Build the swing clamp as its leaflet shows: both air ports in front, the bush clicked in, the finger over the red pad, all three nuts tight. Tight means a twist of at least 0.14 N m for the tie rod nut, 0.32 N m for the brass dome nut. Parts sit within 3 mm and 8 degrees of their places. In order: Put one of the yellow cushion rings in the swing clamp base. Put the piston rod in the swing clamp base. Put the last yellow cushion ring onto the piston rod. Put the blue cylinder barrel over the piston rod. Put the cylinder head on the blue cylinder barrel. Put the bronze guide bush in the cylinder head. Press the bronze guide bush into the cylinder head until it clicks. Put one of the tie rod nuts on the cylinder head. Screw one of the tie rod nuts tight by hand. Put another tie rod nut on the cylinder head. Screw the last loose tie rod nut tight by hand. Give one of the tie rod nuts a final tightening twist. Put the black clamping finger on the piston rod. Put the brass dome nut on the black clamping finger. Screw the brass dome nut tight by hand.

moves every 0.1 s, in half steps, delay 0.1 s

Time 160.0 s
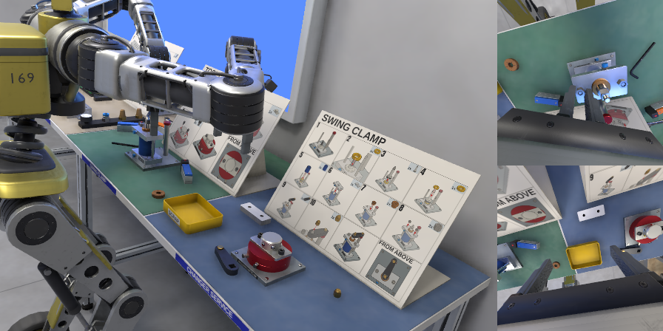C523 R502593501500600500559500419108e503548429 L446614558500600500479500598018e414524612

L500500500
hold
hold
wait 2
L499500498500534500500
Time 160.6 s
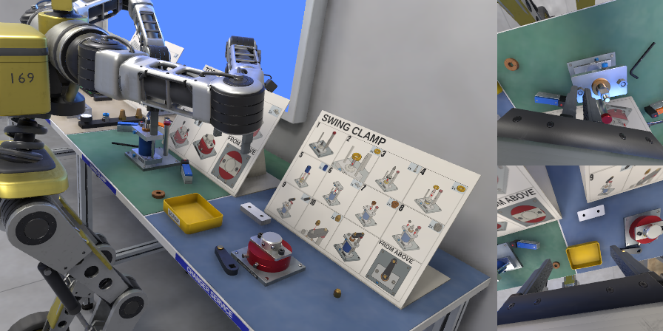C523 R502593501500600500559500419108e503548429 L446614558500600500479500598012e414524612

L499500498500568500500
L500500500500582500500e500504503
L500500500498582501500
L500500500500582500500
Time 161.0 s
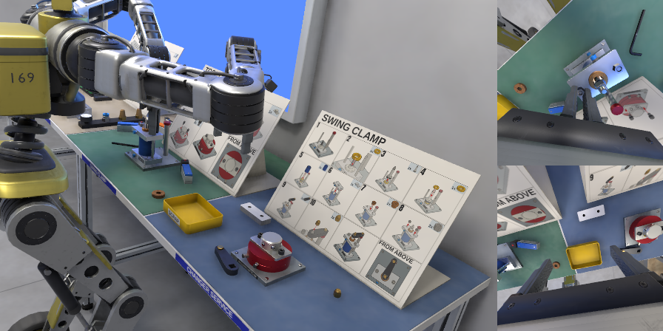C523 R502593501500600500559500419108e503548429 L446614558500600500525500597012e414525612

L498500501500578500500e498500501
L498500501500550500500
L500500500500520500500
hold
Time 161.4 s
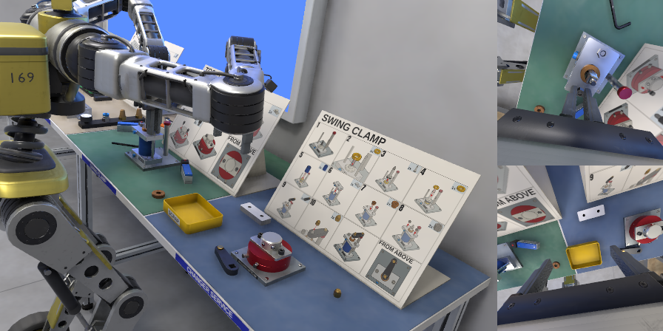C523 R502593501500600500559500419108e503548429 L446614558500600500563500577013e414525613

hold
L500500500500502500510
L500500500500502500506
hold
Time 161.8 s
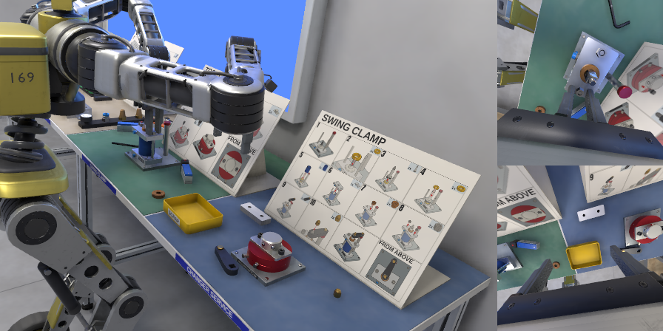C523 R502593501500600500559500419108e503548429 L446614558500600500564500577023e414525613

hold
L500496500
L500478500
L500456500
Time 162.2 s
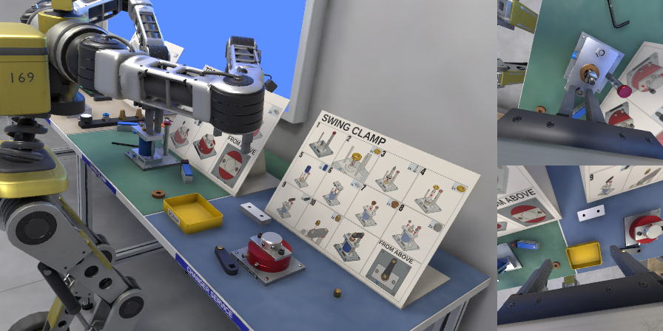C523 R502593501500600500559500419108e503548429 L446613558500600500565500576019e414525613

L496438505500502500500
L491434514500508500500
L476454532501520502500
L464482546501530502500
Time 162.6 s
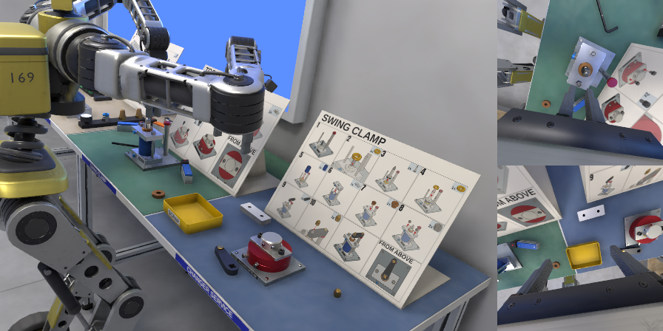C523 R502593500500600500559500419108e503548429 L445600560500600500568500573019e408519614

L459498552500534500500
L460508551500532500500e432512532
L471530538501524502500e459518522
L484552522501514502500e491528514
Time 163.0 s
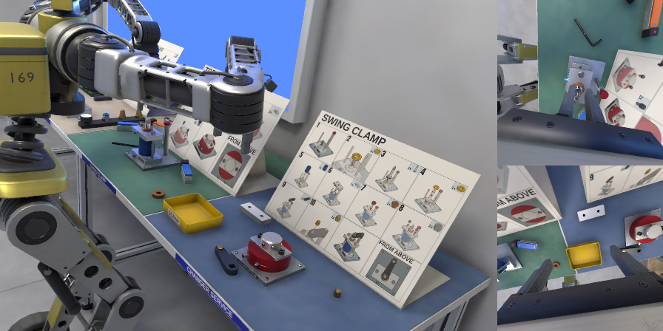C523 R502593501500600500559500419108e503548429 L436601570500600500583500556019e393521621

L494554509e507528510
L498542504e512520503
L500532500
L500526500
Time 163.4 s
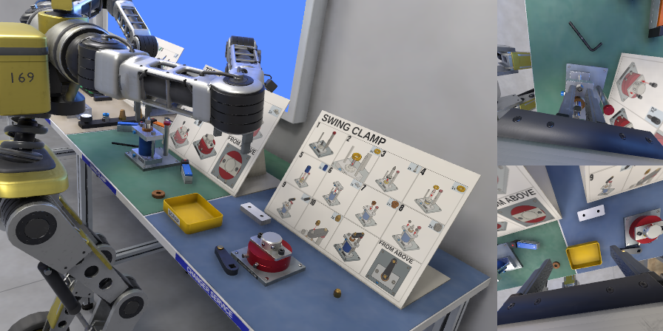C523 R502593501500600500559500419108e503548429 L435611572500600501585500552019e393526623

L500516500
hold
hold
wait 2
L500500500500500500481
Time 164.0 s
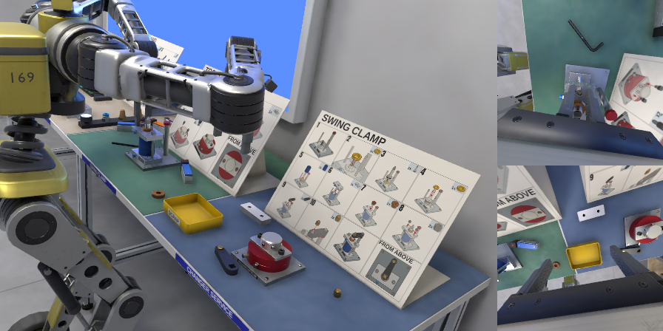C523 R502593501500600500559500419108e503548429 L435614572500600501585500552019e395528624

hold
hold
hold
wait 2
L501500502500534500500
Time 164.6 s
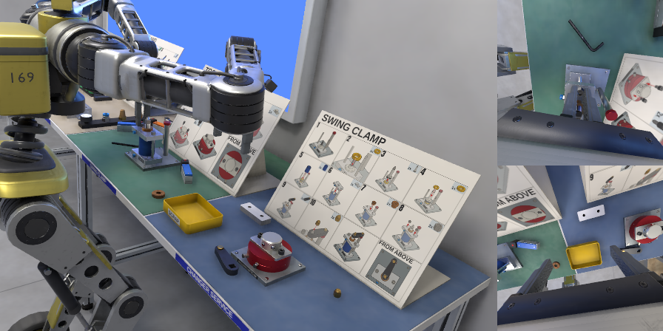C523 R502593501500600500559500419108e503548429 L435614572500600501585500552012e395528624

L501500502500570500500
L501500502500586500500e500494497
L501500502500588500500
L501500502500588500500
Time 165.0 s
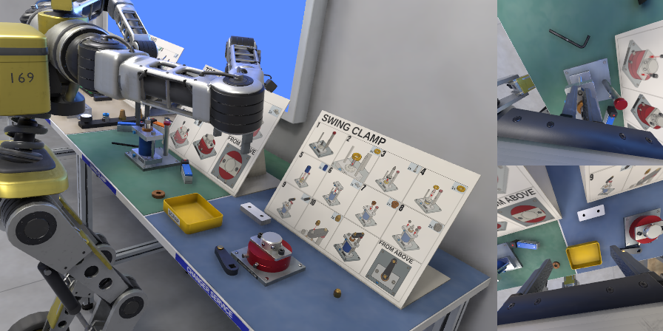C523 R502593500500600500559500419108e503548429 L435614572500600501600500508012e395528624

L503500500500582500500
L502500499500554500500
hold
hold
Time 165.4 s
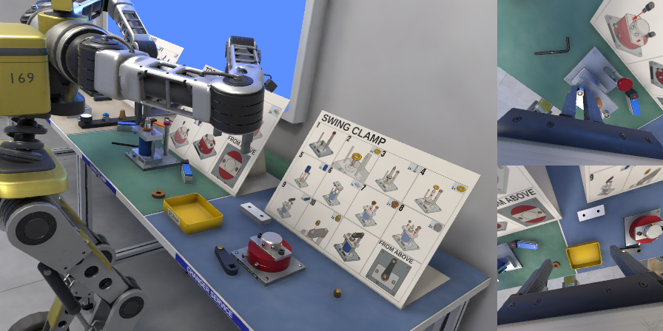C523 R502593501500600500559500419108e503548429 L435614572500600501593501463014e394528624

hold
L502500499500502500510
L502500499500502500505
hold
hold
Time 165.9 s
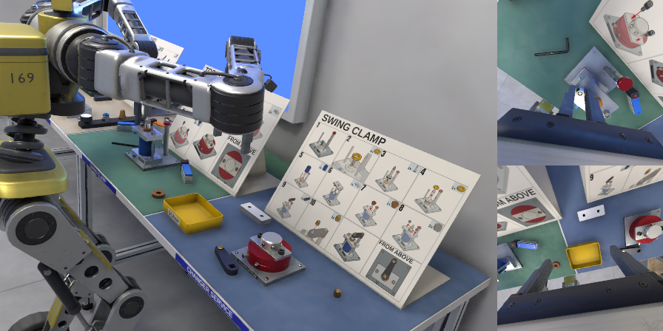C523 R502593501500600500559500419108e503548429 L435614572500600501592501462018e395528624

hold
hold
R503506483500488500495 L500478500
R504512465500476500487 L500454500
R505516449500468500500 L496432505e466460497
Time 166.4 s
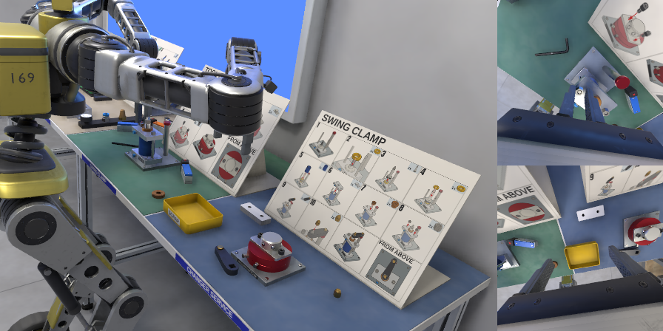C523 R502594498500600500563500423095e502548428 L435610573500600501592500461019e394528623

R506518444500464500492 L489424515
R508520443500462500500 L475438540498504501500
R508520443500462500492 L461460565498510501500
R507520441500460500500 L453478578500512500500
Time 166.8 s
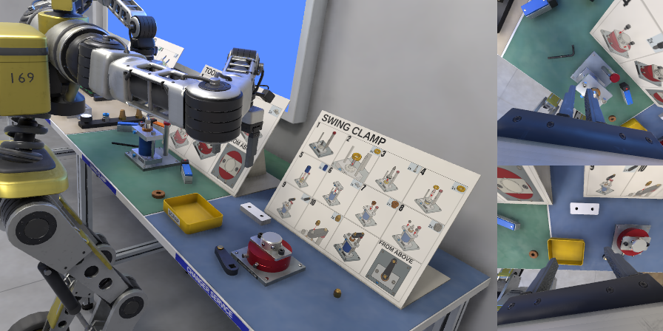C523 R504598486500600501582500442079e494549416 L431597578500600500591500459019e383521624

R507520441499460498493 L451490582501512502500
R507520441499460498500 L451496582501512502500
R508520443498462501492 L450496585501512502500e398544492
R508520443498462501500 L449496583501510502500e408546485
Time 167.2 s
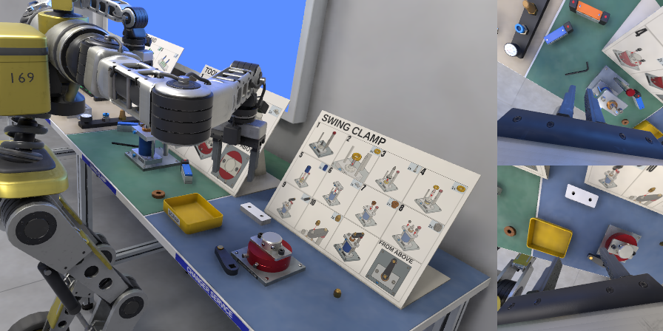C523 R505602474500600501595500468064e483547406 L421594596500600500587500451019e359530626

R508520440500460500492 L453496578501510502500e423544482
R508520440500460500500 L462496567501510502500
R508520443499462498492 L470496551501508502500
R508520443499462498500 L484500529
